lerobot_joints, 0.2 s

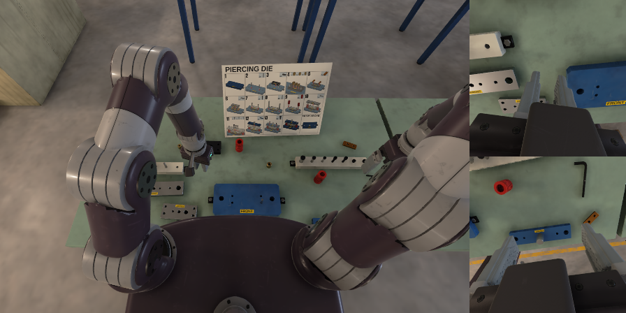R joints 47 18 24 105 0 33 -47, 306 -449 1099, 0 0 -100, 0 -100 0, 94. L joints -12 35 28 107 4 10 -9, 382 114 975, -1 -1 -100, -31 -95 1, 24. Torso joints 865. Base. Head -1 61. Camera 8 -3 1723, 48 0 -88, -1 -100 0
{"right_j1.pos": 46.6, "right_j2.pos": 18.4, "right_j3.pos": 23.8, "right_j4.pos": 105.3, "right_j5.pos": 0.1, "right_j6.pos": 32.6, "right_j7.pos": -46.7, "right_grip.pos": 100, "left_j1.pos": -12.5, "left_j2.pos": 34.9, "left_j3.pos": 28.2, "left_j4.pos": 106.7, "left_j5.pos": 3.8, "left_j6.pos": 10.4, "left_j7.pos": -9.1, "left_grip.pos": 25, "t1.pos": 864.7, "forward.pos": 0.0, "left.pos": 0.0, "turn_left.pos": 0.0, "pan.pos": -0.7, "tilt.pos": 61.1}

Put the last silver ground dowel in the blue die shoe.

{"right_j1.pos": 46.6, "right_j2.pos": 18.4, "right_j3.pos": 23.9, "right_j4.pos": 105.3, "right_j5.pos": 0.0, "right_j6.pos": 32.6, "right_j7.pos": -46.7, "right_grip.pos": 100, "left_j1.pos": -2.7, "left_j2.pos": 36.0, "left_j3.pos": 27.9, "left_j4.pos": 105.6, "left_j5.pos": 0.0, "left_j6.pos": 10.5, "left_j7.pos": -29.1, "left_grip.pos": 25, "t1.pos": 864.7, "forward.pos": 0.0, "left.pos": 0.0, "turn_left.pos": 0.0, "pan.pos": -0.8, "tilt.pos": 61.1}
